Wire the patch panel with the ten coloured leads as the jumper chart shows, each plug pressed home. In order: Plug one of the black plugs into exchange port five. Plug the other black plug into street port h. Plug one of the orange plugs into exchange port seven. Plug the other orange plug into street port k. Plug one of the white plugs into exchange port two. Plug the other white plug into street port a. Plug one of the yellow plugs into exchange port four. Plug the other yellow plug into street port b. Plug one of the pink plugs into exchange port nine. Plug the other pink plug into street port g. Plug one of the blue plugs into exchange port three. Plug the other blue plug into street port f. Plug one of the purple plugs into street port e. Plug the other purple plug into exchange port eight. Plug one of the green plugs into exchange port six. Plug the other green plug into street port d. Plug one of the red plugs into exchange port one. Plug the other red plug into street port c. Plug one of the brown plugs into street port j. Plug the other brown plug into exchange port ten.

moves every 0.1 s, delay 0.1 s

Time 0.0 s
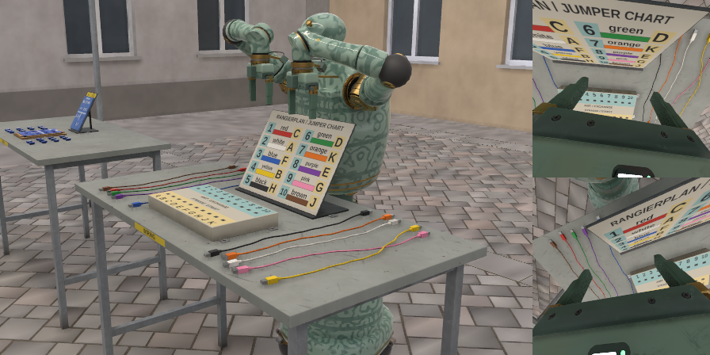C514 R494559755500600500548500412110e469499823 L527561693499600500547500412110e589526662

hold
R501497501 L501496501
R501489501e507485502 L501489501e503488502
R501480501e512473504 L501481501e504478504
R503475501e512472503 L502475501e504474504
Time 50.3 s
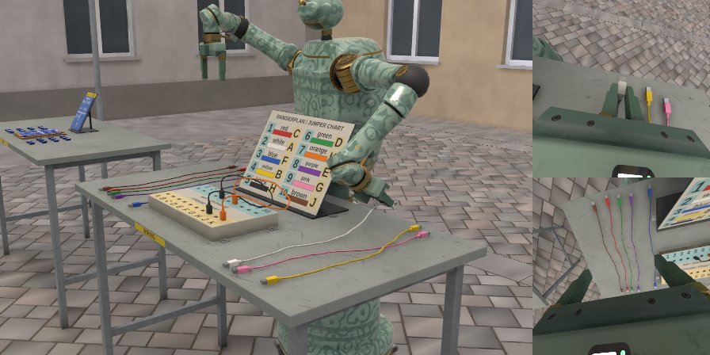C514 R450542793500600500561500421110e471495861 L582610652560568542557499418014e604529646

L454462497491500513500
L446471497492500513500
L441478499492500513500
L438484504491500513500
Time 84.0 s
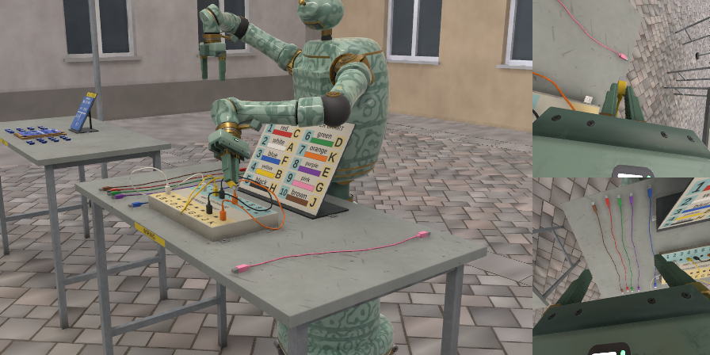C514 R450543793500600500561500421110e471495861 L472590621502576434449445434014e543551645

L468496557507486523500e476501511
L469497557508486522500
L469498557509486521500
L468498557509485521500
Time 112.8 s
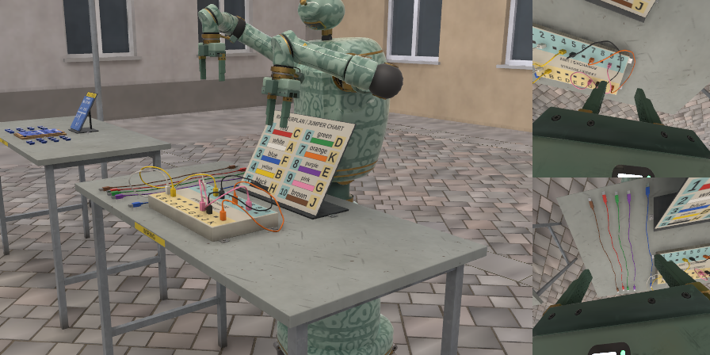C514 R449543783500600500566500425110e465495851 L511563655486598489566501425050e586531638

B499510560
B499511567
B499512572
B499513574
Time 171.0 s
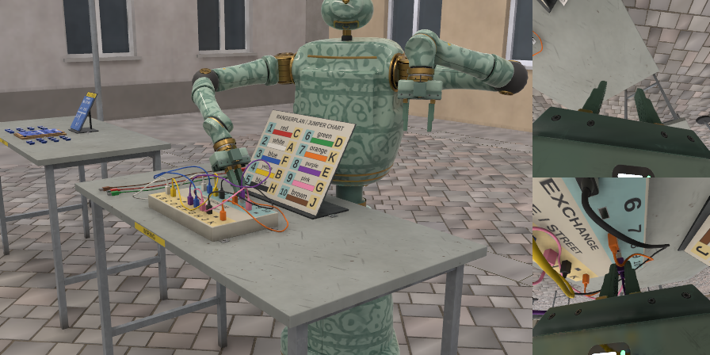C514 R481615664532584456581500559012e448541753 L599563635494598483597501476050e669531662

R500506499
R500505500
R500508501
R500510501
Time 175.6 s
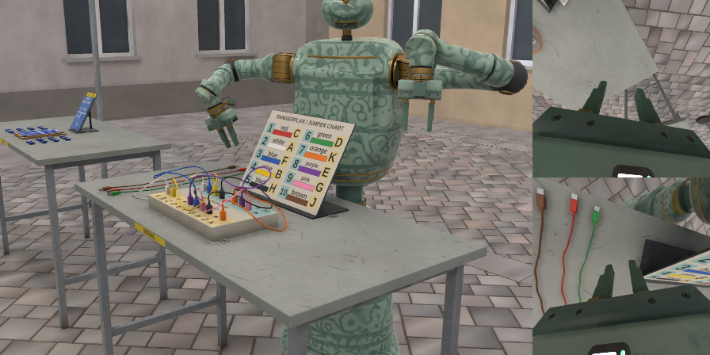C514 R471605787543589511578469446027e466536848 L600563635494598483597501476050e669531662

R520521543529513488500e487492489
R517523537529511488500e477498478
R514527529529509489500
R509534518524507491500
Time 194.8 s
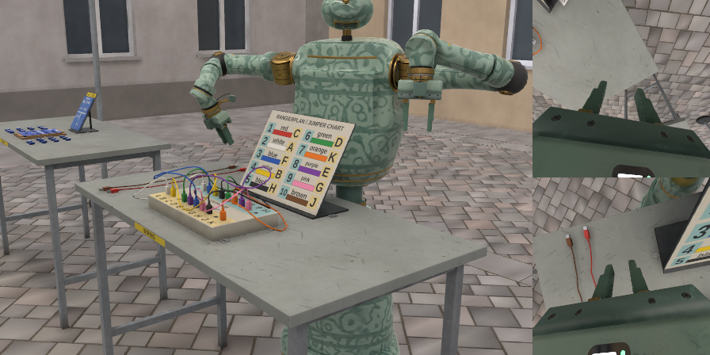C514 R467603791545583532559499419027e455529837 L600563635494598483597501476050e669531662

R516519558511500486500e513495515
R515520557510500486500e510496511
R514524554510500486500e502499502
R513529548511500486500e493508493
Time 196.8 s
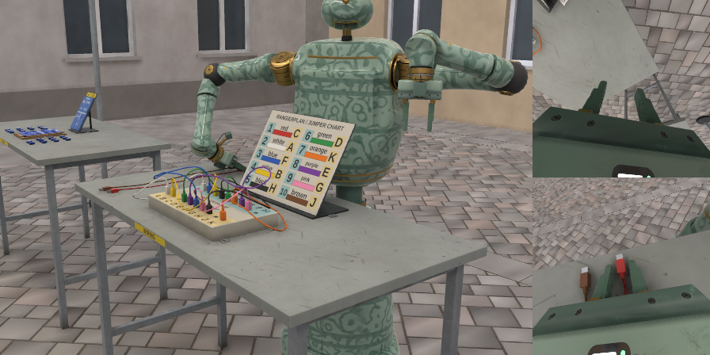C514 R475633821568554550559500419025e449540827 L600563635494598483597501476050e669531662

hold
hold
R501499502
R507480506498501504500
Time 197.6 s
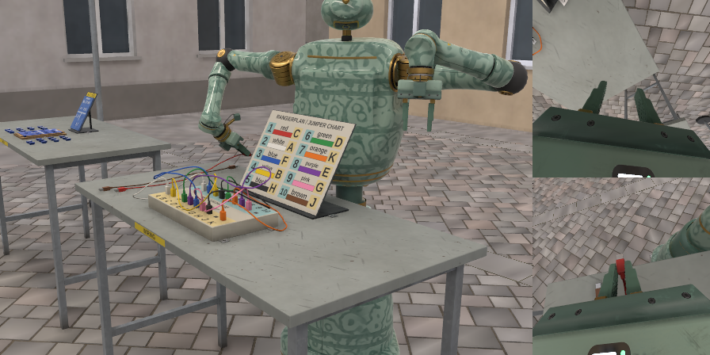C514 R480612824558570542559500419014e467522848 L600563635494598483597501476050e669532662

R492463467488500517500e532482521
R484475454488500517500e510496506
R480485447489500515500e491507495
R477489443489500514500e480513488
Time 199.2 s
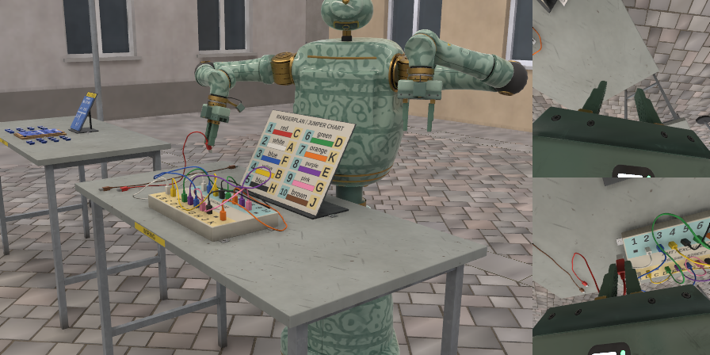C514 R449593727472594480559500419014e441539807 L599563635495598483597501476050e669531662

R486537465487500517500
R488547479491500512500
R492549489495500506500
R497532496
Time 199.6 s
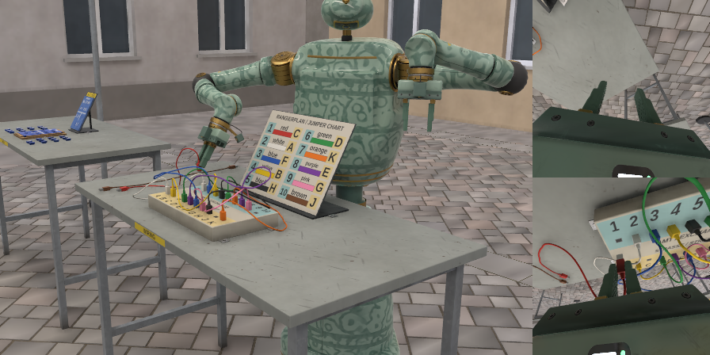C514 R443612717456584468559500419014e442551800 L599563635494598483597501476050e669531662

R499512499
R500503501
hold
hold
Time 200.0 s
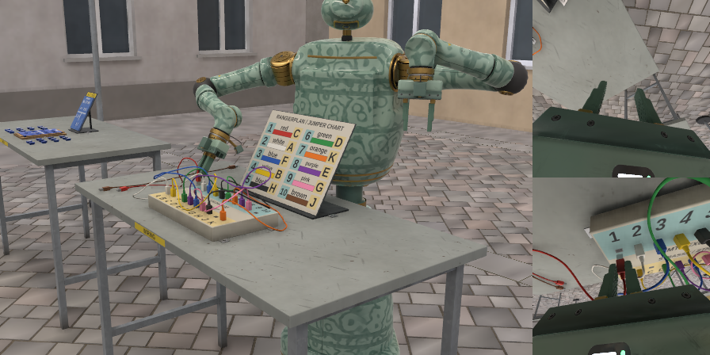C514 R443615717456584468559500419014e442552800 L600563635494598483597501476050e669531662

hold
hold
hold
hold
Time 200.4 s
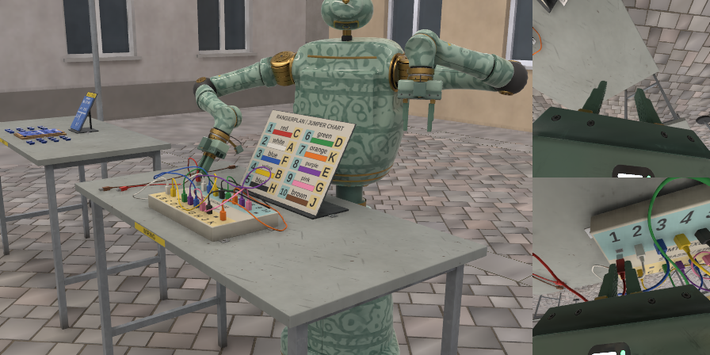C514 R443616717456584468559500419014e442552800 L600563635494598483597501476050e669531662

hold
hold
hold
hold
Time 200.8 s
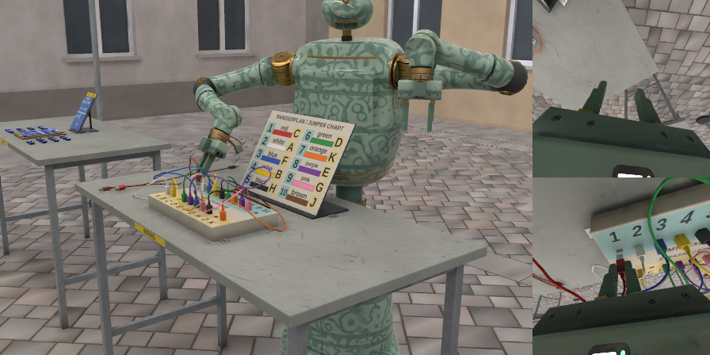C514 R443616717456584468559500419014e442552800 L599563635494598483597501476050e669531662

hold
hold
R500503499500498501500
R501505499501497501500
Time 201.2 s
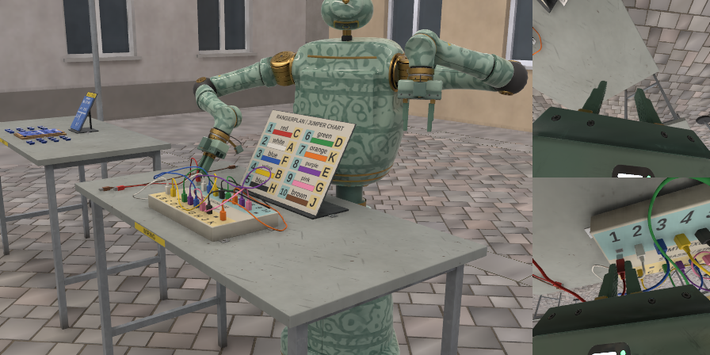C514 R443617716456584467561501420014e442552800 L599563635494598483597501476050e669531662

R501505500
R500504500
R500507500
R501509501
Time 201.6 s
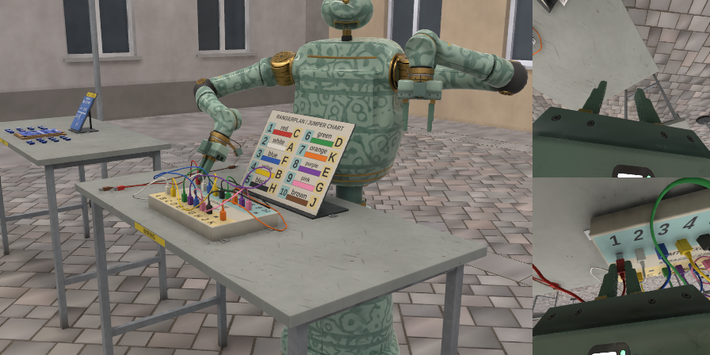C514 R443619716456584467561501421014e442553799 L599563635494598483597501476050e669531662

R501506501
hold
hold
R499510499
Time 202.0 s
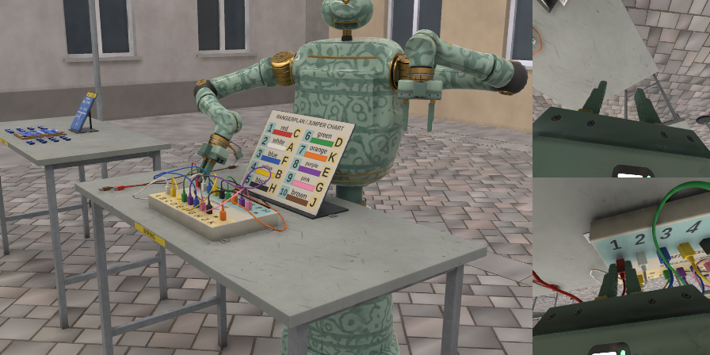C514 R443620716456583467561501421014e442554799 L600563635494598483597501476050e669531662

R498516498
R497513498
R497512499
hold
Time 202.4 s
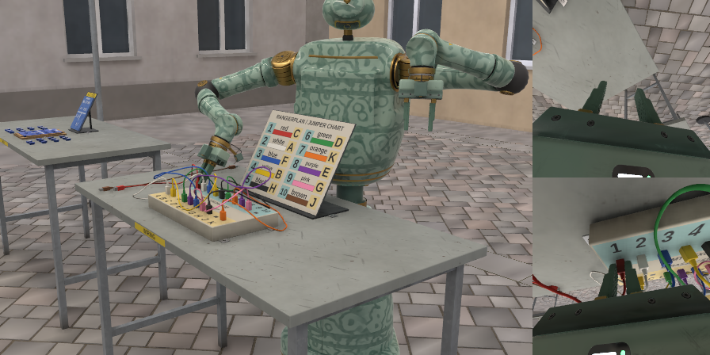C514 R443622716455583467561501421014e443555799 L600563635494598483597502476050e669531662

hold
hold
R499506500
R500501501501500498513
R501500501
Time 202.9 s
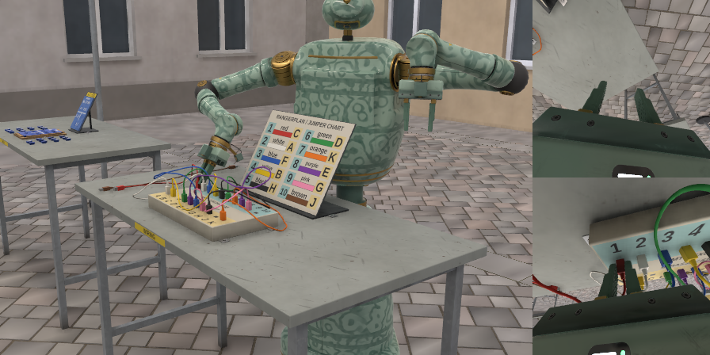C514 R443622716455583467561501421014e443555799 L600563635494598483597501476050e669532662

hold
hold
R501495501500499500500
R507476506501498501500
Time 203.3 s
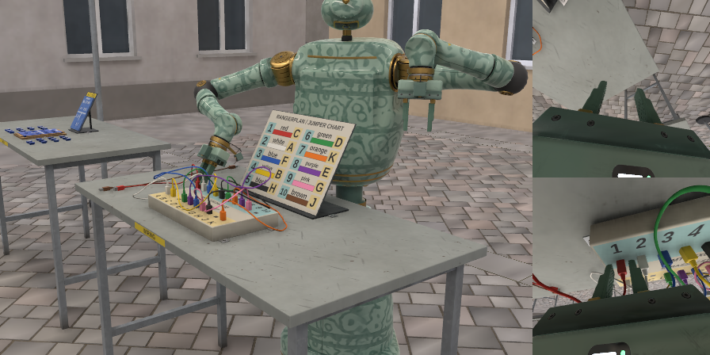C514 R443621716456584467561501421027e443554799 L600563635494598483597501476050e669531662

R512457512502496502500e496479511
R507454513506488507500
R499461510510479512500
R489467508512474514500
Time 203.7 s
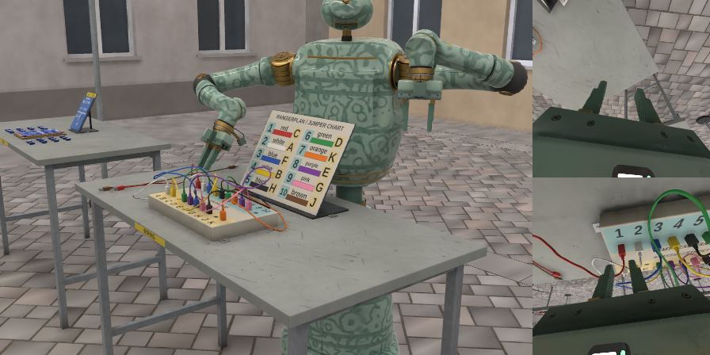C514 R446605721454582466571511431027e441546805 L600563635494598483597501476050e669532662

R482472508513474515500
R477478510513475515500
R473485512513475515500
R468491513513475516500
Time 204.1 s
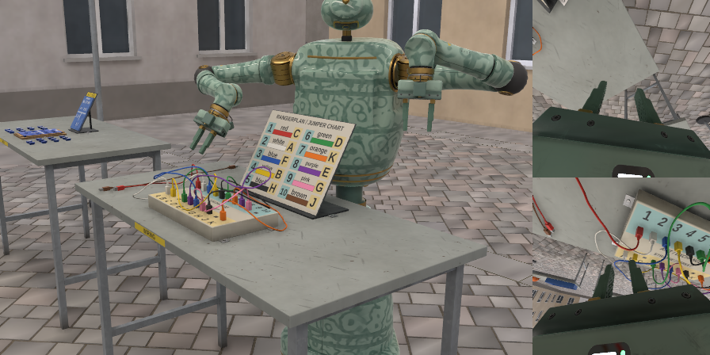C514 R438594724451579463586539467027e443539814 L600563635494598483597501476050e669532662

R465496514514475516500
R464499515514476516500
R463500515514477516500
R463500515515477517500
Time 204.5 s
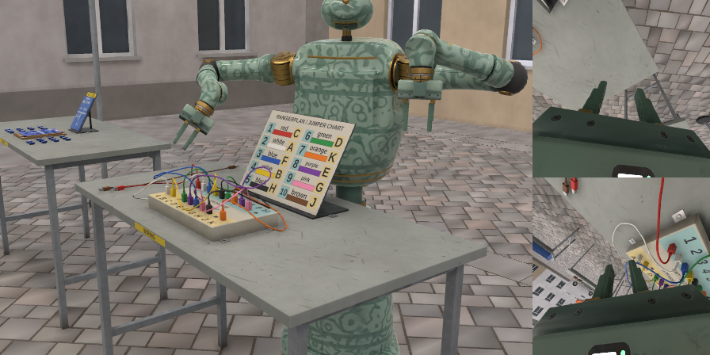C514 R422592731447574460578561510027e447535824 L599563635494598483597501476050e669532662

R464500515515477517500
R464502515515477517500
R464504515516477518503
R465507515516478518500
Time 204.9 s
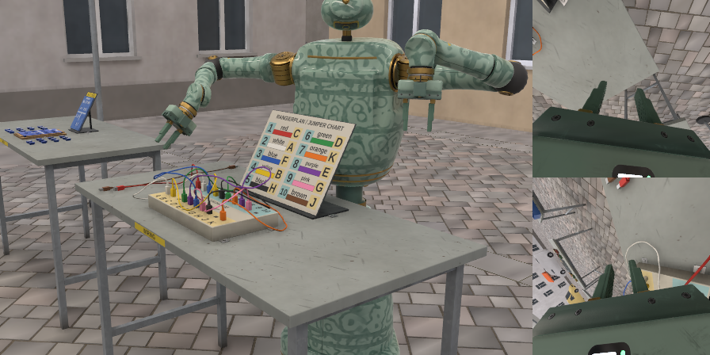C514 R406593737443570457550571549027e450533829 L600563635494598483597501476050e669532662

R467510514516478518500
R467513513516478518500
R469516513516480518500
R470519513517480518500
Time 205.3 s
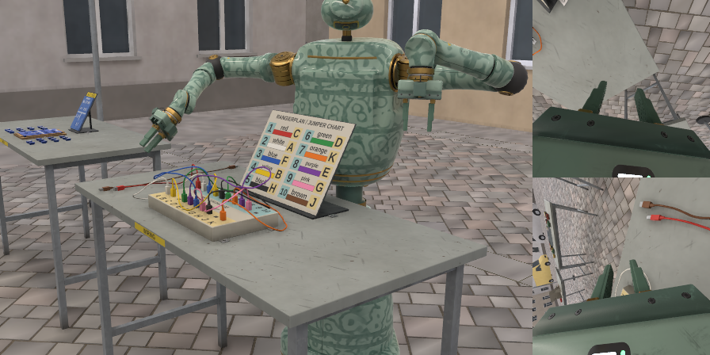C514 R389599744439564453505562579030e450534829 L599563635494598483597501476050e669532662

R470521512518480519500
R471522511517481519500
R473523511517481519500
R478526509518481519500
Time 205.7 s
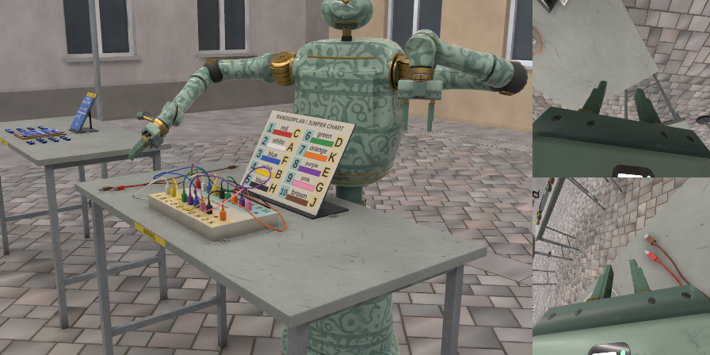C514 R377608748437560451470539587030e448538825 L599563635494598483597501476050e669532662

R482530506518483519500
R488537504515486517500
R494542502512489513500e497527481
R499529501507494507500
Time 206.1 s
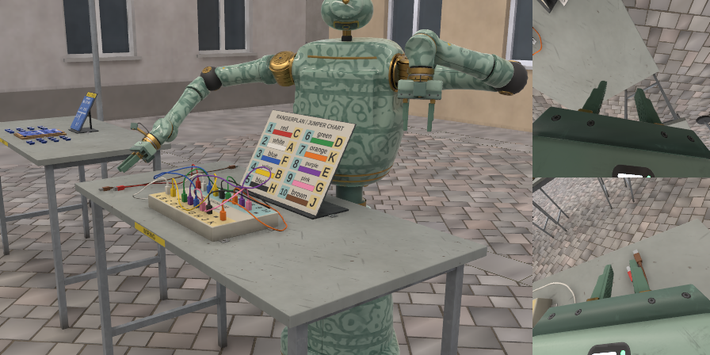C514 R370625751434555449441503580030e446548817 L599563635494598483597501476050e669531662

R500510499502498503500
hold
hold
hold
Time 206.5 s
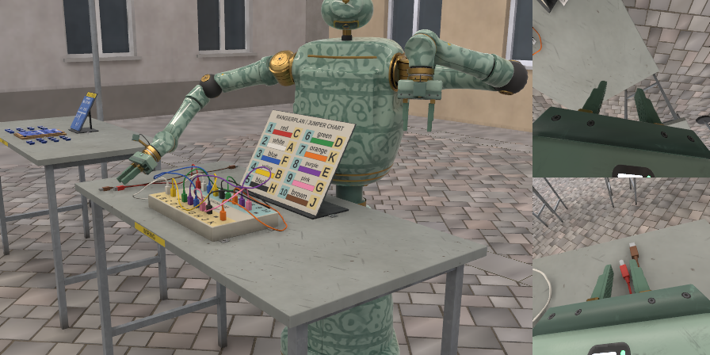C514 R370628751433554449439500579030e446550816 L600563635494598483597501476050e669531662

hold
R501505500500499500500
R501511500
R501513501
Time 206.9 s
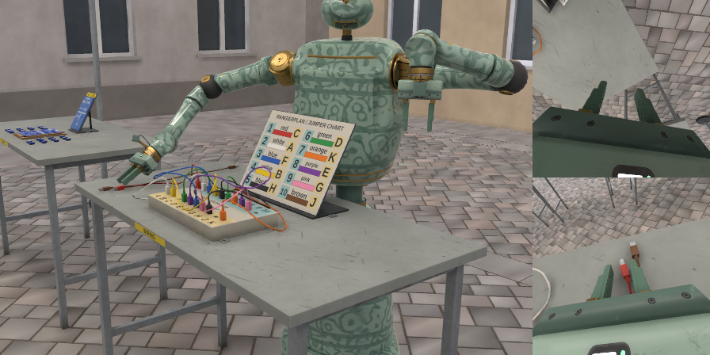C514 R370630751434555449438500579030e446552815 L600563635494598483597501476050e669531662

R501511501
R500507501
R500503500500500500470
R500501500
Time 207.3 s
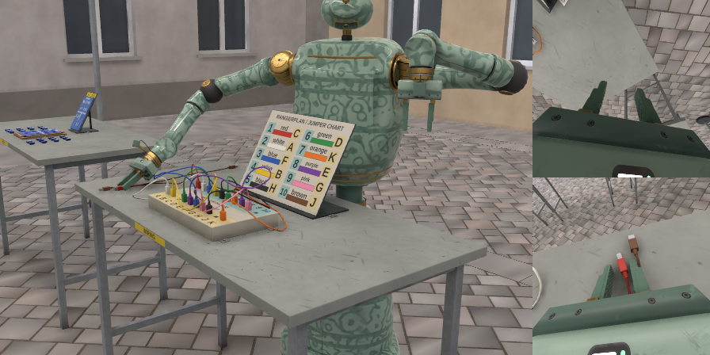C514 R370633751434554448438500579029e447555814 L600563635494598483597501476050e669531662

hold
hold
R501497499
R506476492
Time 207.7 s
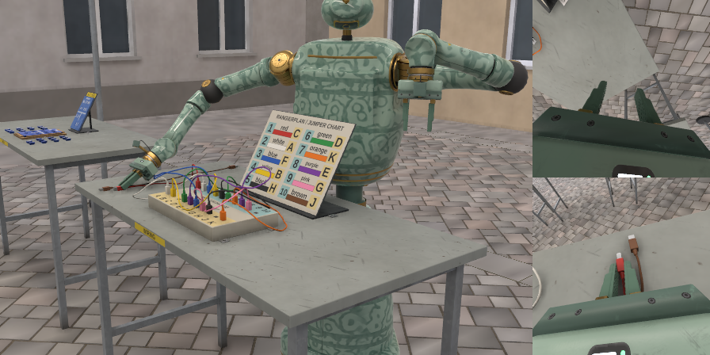C514 R370633751434555448438500579012e447554814 L599563635494598483597501476050e669531662

R511453486
R515445484500499500500
R517446481
R520450476
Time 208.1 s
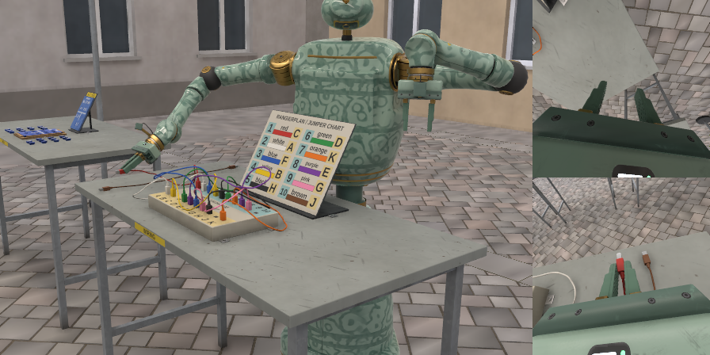C514 R377609742434554448438500579012e446540821 L600563635494598483597501476050e669531662

R524456471499500498500
R525467470495504488500
R525477472491508477500
R526483472489510472500
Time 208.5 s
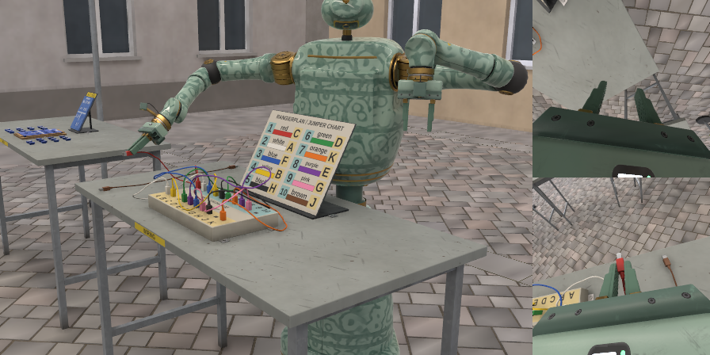C514 R387596731441562448445516582012e446536822 L600563635494598483597501476050e669531662

R528487472490511471500
R529490472491512471500
R530491472492513471500
R531493473494514472500
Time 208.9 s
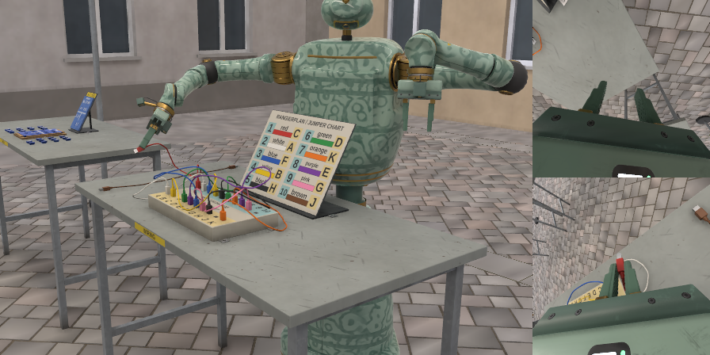C514 R400592719461576448475546585012e443537815 L599563635494598483597501476050e669531662

R532495473495514472500
R532497473496515472500
R533499473497515472500
R534499473499516472500
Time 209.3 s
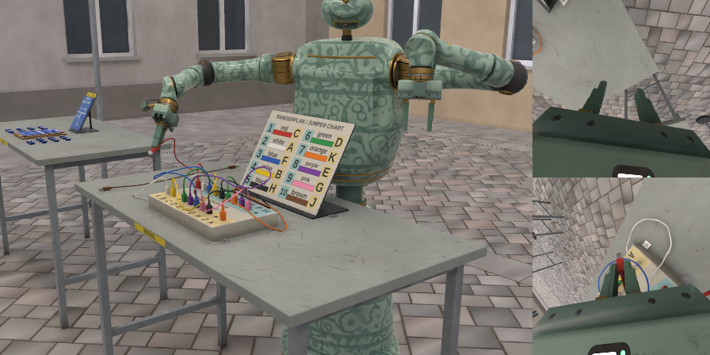C514 R414590707484585449517553583012e440538804 L599563635495598483597501476050e669531662

R533499474500516472500e495498473
R530503476501516473500
R528507478503516473500
R524512482504516473500
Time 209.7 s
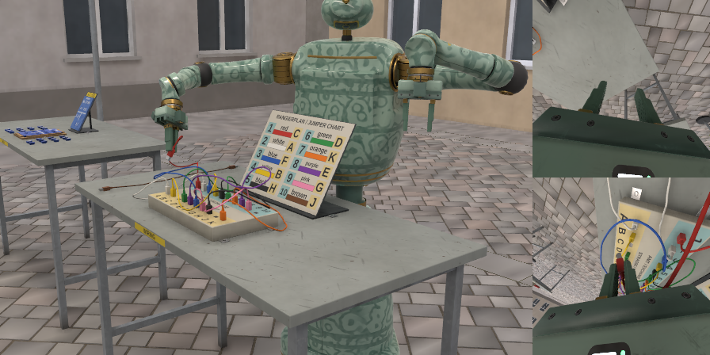C514 R428592696508588453557535575012e439538792 L600563635494598483597501476050e669531662

R520518484505516473500
R515527487506514476500
R510534489505512480500
R500540487503507488500
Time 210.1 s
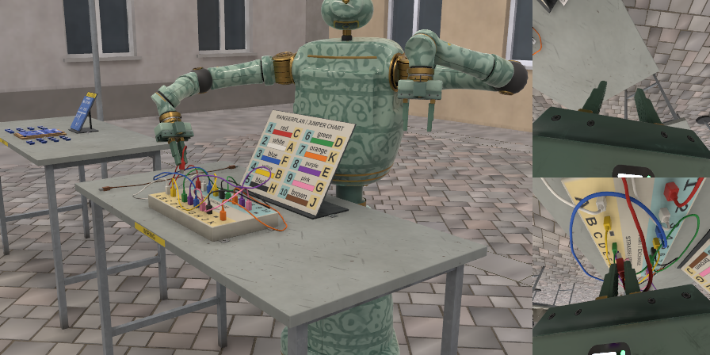C514 R435604690531584456579503561012e440544781 L599563635494598483597501476050e669531662

R490541485
R491527489
R496510496
hold
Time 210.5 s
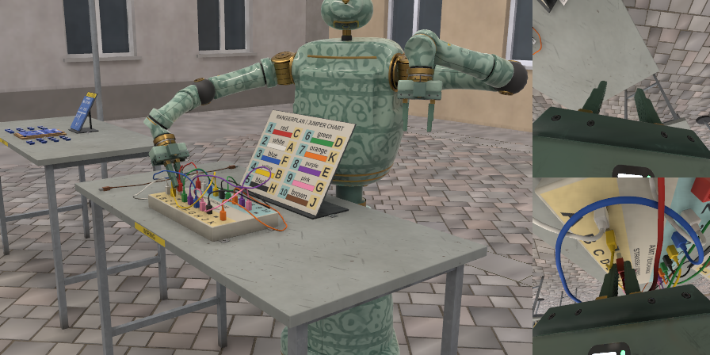C514 R432616685533584456581499559012e443551773 L599563635494598483597501476050e669531662

hold
hold
hold
hold
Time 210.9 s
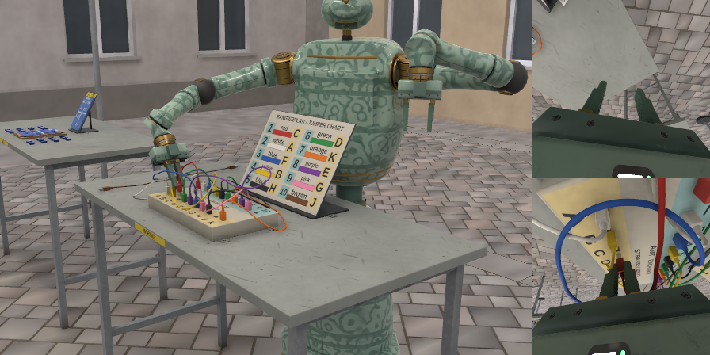C514 R432616685532584456581500559012e443551773 L599563635494598483597501476050e669531662

hold
hold
hold
R499503501502500499500
R498505501503500499500
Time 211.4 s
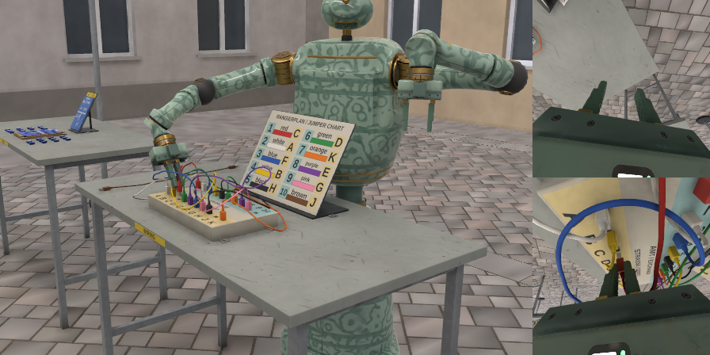C514 R432616685533584458581498559012e443551772 L600563635494598483597501476050e669531662

R498505500
R499505500
R500507500
R500510501e501501497
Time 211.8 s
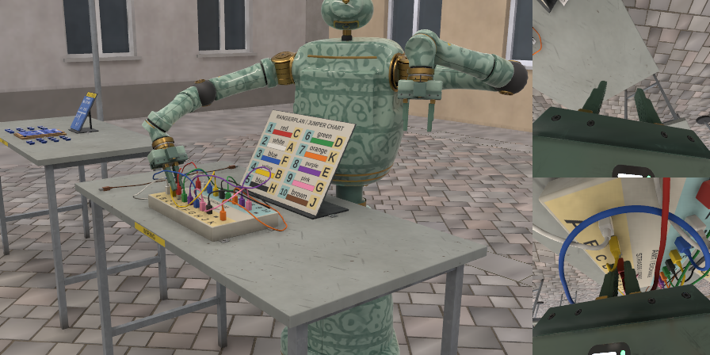C514 R431619685533585458580498559012e443552771 L600563635494598483597501476050e669531662

hold
R500504501
hold
hold
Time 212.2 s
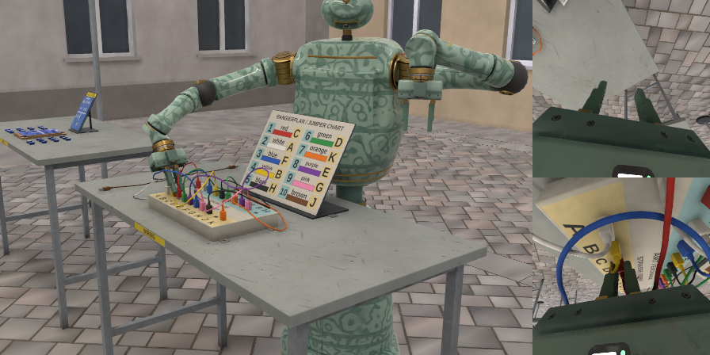C514 R431620685533585458580498559012e444552770 L600563635494598483597501476050e669531662

R501510499
R502517498
R502515498
hold
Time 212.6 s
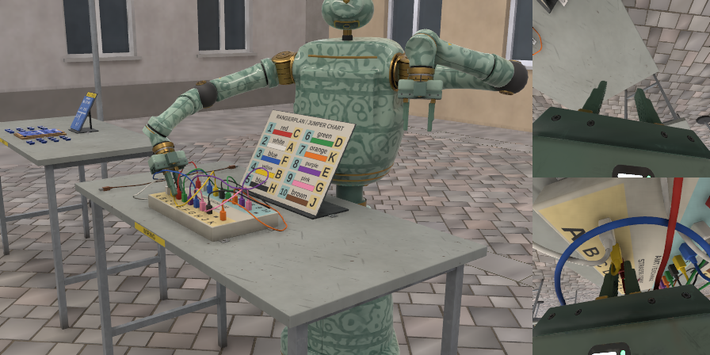C514 R431622685533584457581498559012e444553769 L600563636494598483597502476050e669531662

R502513499
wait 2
R501506500
R500501501502500500515
R500500501
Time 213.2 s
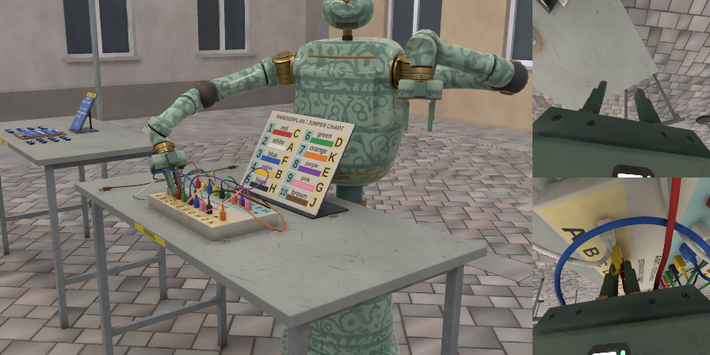C514 R431622685533584458580498559014e444553769 L600563635494598483597501476050e669531662

hold
R501499501
R500495502
R495475510501501499500
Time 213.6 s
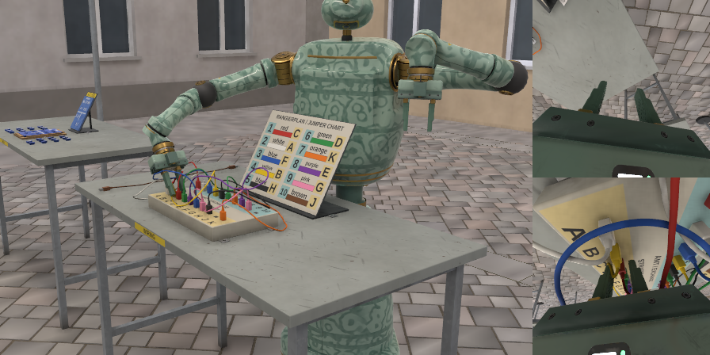C514 R431621685533585459580497559027e444552770 L600563635494598483597501476050e669531662

R491454519503502498500
R496445527509506495500
R506447532515510491500
R515459542518511489500e494471526
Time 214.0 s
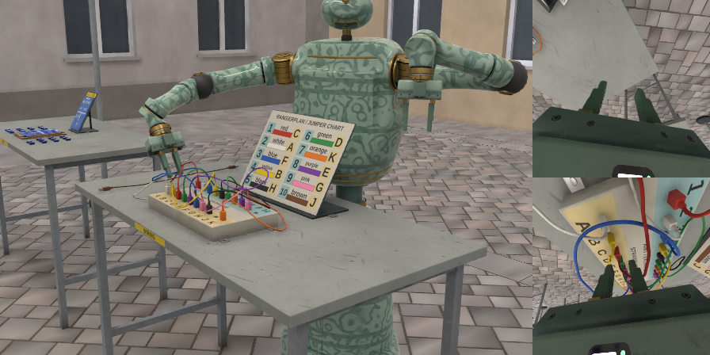C514 R430599696536587466585484550027e440541780 L599563635494598483597501476050e669531662

R523476551520511489500e497477533
R526489558520512490500
R528497560519512491500
R529501561519511492500
